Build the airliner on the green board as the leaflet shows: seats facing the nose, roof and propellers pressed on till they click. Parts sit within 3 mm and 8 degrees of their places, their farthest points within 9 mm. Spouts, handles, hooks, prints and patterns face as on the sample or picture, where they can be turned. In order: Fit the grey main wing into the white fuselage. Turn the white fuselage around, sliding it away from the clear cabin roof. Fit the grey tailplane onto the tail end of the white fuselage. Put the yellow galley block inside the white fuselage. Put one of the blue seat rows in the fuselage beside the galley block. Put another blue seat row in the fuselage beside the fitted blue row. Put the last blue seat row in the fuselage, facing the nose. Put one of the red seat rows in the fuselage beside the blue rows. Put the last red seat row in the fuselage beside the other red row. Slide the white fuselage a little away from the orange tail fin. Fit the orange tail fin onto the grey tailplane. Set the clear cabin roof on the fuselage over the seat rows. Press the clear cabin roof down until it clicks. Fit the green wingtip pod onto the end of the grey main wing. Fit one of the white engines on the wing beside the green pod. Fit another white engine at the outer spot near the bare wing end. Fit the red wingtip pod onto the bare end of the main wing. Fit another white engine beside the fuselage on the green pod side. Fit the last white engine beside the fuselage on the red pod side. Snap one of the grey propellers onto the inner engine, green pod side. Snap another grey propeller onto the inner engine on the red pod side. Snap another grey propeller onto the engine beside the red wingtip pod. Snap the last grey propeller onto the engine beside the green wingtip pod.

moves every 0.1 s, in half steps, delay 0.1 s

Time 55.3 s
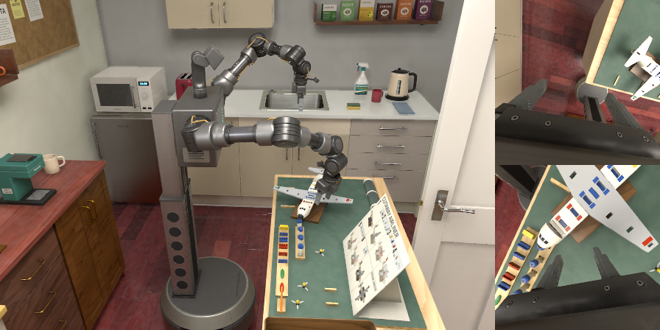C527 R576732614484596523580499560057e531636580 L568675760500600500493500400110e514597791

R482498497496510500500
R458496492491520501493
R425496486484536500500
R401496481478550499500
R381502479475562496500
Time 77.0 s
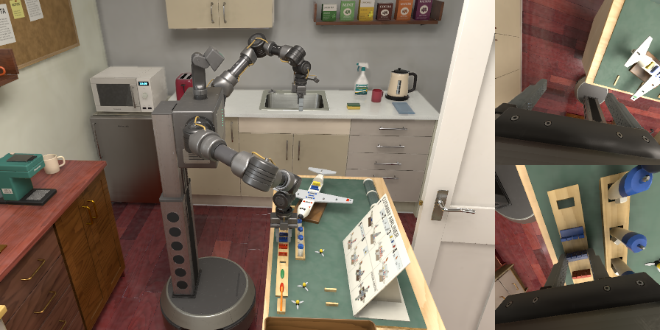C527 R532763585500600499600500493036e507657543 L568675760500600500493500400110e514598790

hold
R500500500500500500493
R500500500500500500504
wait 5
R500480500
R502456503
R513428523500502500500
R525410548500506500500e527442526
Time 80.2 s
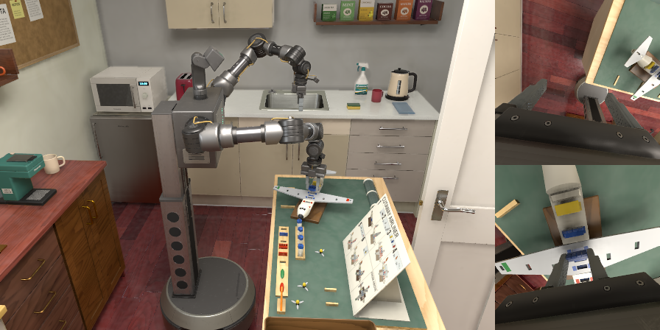C527 R572741653500600499593500463036e539647608 L568675760500600500493500400110e514598790

R500514496
R498518497
R499516498
R500514500
R500514500
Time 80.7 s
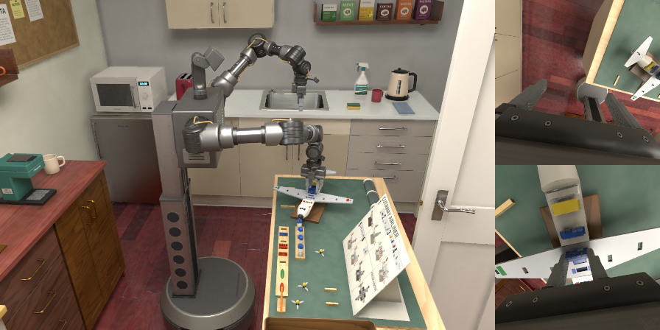C527 R572745652500600499593499462036e539649608 L568675760500600500493500400110e514598790

R497514499
R497512499
R497512499
hold
hold
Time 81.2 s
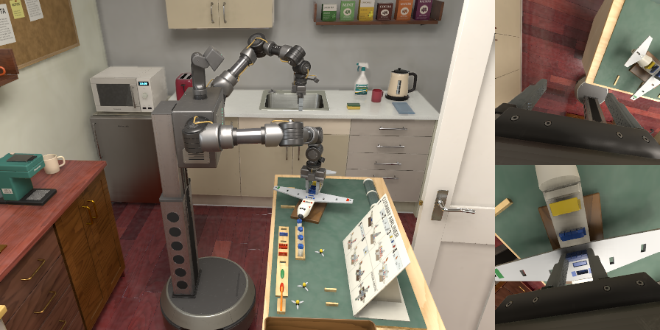C527 R572746653500600499593499462036e540650609 L568675760500600500493500400110e514598790

R497506499
R498500501498500501510
hold
hold
hold
R500496500
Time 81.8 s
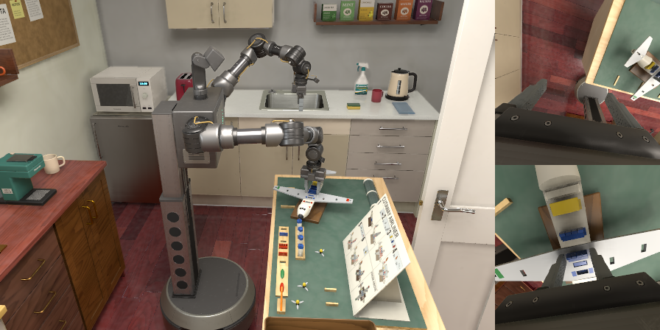C527 R572746653500600498593499462046e540650609 L568675760500600500493500400110e514598790

R500478500
R498458497500504500505
R487442482500526500500
R474440462502552499500e490454446
R461450441502580499500e485456426
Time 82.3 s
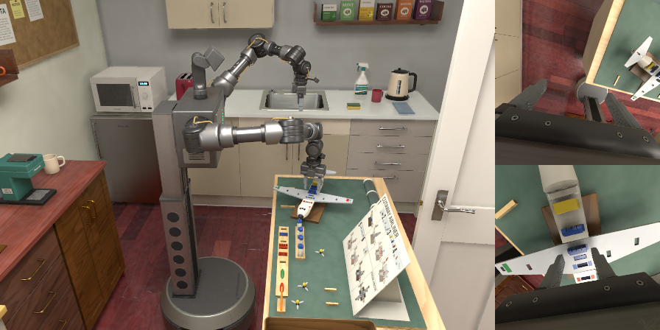C527 R570738651500600498588499452051e538643603 L568675761500600500493500400110e514598790

R452466429502598499500e480462417
R449482423500608500500e477478412
R449492423500610500500e474488416
R447500424500612500500e471490418
R447504424501610502500e468498417
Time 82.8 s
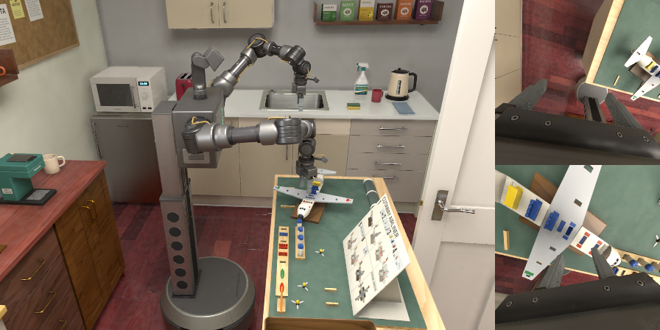C527 R559731633501600499521499402051e532637582 L568675760500600500493500400110e514598790

R447510424501610502500e466510418
R447512424500612500500e463518415
R447518424500610500500e459522422
R449522423500610500500e455524422
R449528423500610500500e451528424
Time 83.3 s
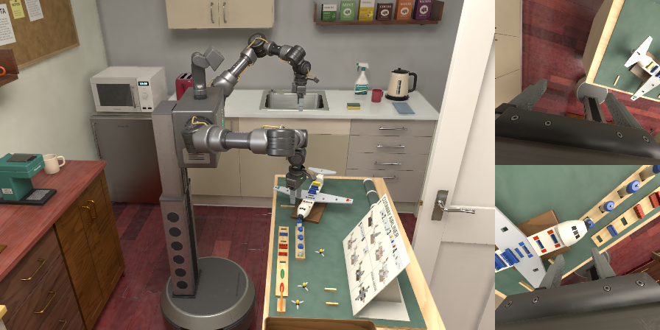C527 R545734614500600500433500426051e522641561 L568675760500600500493500400110e514598790

R448536426501608502500e449536428
R450552430501602502500e450540434
R456564435500594500500
R472562459500562500500
R485554481498528501500
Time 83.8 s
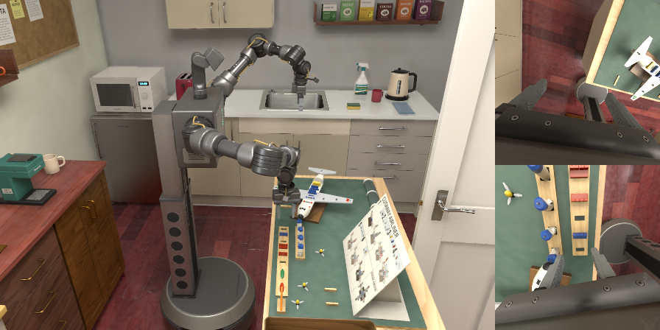C527 R534746597500600500400500504051e511652546 L568675760500600500493500400110e514597790

R498532497
R501512502
R501500502500500500500
hold
hold
